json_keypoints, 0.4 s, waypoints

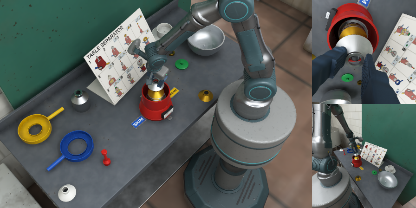R 465 99 227, 19 -22 -96, 98 -6 21, 32. Base. Camera -31 943 1442, 28 -49 -82, -87 -49 0
{"arm": {"points": [441.8, 125.3, 341.5, 439.5, 100.5, 221.3, 490.2, 97.6, 232.2]}, "base": [0.0, 0.0, 0.000]}

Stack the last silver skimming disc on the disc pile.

{"arm": {"points": [443.3, 123.9, 341.2, 442.9, 98.8, 221.4, 489.7, 96.2, 231.4]}, "base": [0.2, -0.1, 0.000]}
